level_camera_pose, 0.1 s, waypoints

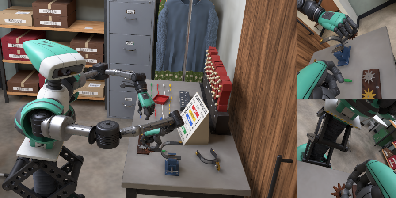R 50 921 1411, -6 100 3, -89 -7 46, 4, tips 19 33 106, 19 59 108, 7 44 63, -10 42 56, -22 42 51. L 16 883 1647, 1 100 -3, -46 3 89, 30, tips 16 -16 107, 16 -78 107, 6 -44 75, -10 -40 66, -22 -39 60. Base. Camera 1033, 2 42 91, 100 -5 0
R512730603494600503411493546004t500500500i500500500m500500500r500500500l500500500 L504721662501600497454503589030t500500500i500500500m500500500r500500500l500500500 B500500500

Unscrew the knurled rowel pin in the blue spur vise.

R513730602498600506453493588009t500496500i500504500 L504721661501600497454503589030t500501500i499500500m500500499r500500499l501500500 B500499500
